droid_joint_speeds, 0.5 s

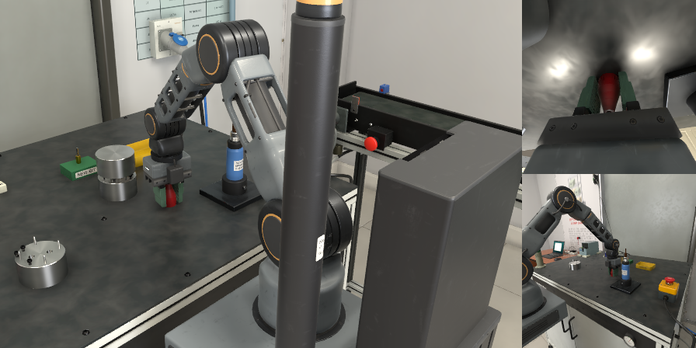R joints 12 36 99 0 44 1, 528 -102 19, 1 -1 -100, -21 -98 1, 31. Torso joints 501. Base. Camera -399 625 660, 59 -67 -44, -74 -67 3

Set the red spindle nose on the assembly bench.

[0.00, 0.00, 0.00, 0.00, 0.00, 0.00, 0.51, 0.000, 0.000, 0.000, 0.000]
